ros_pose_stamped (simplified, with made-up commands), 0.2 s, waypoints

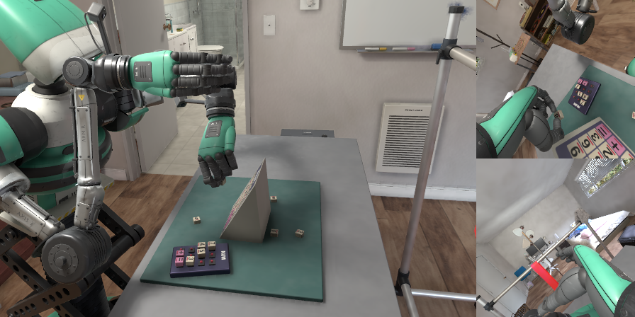R 498 8 440, 55 83 -13, 84 -53 15, 96, tips 15 -12 123, 21 106 124, 4 106 125, -13 107 122, -28 104 102. L 500 30 183, 22 12 -97, -8 99 11, 5, tips 18 -32 107, 18 -60 108, 7 -44 65, -10 -41 57, -22 -42 52. Camera 837 -592 575, -39 81 -43, 91 42 -4
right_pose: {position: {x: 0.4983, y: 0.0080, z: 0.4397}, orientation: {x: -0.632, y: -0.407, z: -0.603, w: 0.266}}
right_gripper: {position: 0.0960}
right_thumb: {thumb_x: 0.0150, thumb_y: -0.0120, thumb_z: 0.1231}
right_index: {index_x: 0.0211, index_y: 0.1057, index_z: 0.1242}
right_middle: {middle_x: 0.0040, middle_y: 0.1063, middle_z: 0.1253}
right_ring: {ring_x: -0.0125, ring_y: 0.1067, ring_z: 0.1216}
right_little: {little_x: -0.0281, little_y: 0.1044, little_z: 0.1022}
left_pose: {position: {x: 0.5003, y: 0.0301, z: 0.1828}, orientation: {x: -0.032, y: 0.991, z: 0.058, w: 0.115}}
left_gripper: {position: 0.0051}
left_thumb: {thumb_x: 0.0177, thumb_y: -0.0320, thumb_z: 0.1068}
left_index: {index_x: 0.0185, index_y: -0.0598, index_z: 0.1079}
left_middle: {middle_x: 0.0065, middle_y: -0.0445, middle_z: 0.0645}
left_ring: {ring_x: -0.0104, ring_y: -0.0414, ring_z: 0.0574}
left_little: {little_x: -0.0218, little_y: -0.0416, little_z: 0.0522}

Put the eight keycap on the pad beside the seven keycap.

right_pose: {position: {x: 0.4981, y: 0.0078, z: 0.4398}, orientation: {x: -0.632, y: -0.407, z: -0.603, w: 0.267}}
left_pose: {position: {x: 0.5007, y: -0.0143, z: 0.1618}, orientation: {x: -0.115, y: 0.984, z: 0.077, w: 0.109}}
left_gripper: {position: 0.0000}
left_thumb: {thumb_x: 0.0180, thumb_y: -0.0357, thumb_z: 0.1046}
left_index: {index_x: 0.0192, index_y: -0.0553, index_z: 0.1058}
left_middle: {middle_x: 0.0065, middle_y: -0.0440, middle_z: 0.0652}
left_ring: {ring_x: -0.0105, ring_y: -0.0416, ring_z: 0.0573}
left_little: {little_x: -0.0212, little_y: -0.0408, little_z: 0.0528}
